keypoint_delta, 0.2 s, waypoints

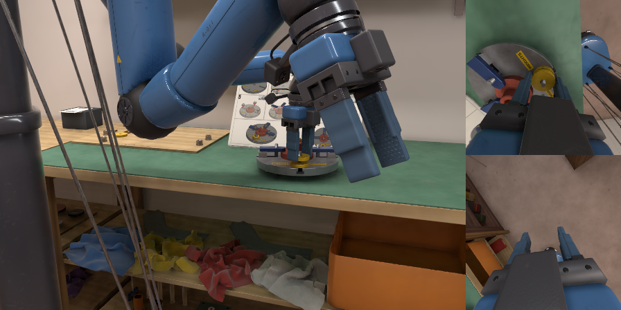R 139 112 394, 33 89 -31, -68 0 -73, 57. L 165 273 1022, -1 100 1, -72 0 -69, 46. Base. Camera 337, 0 26 97, 100 1 0

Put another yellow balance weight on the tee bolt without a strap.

L499508500508500507494500494 B500500500
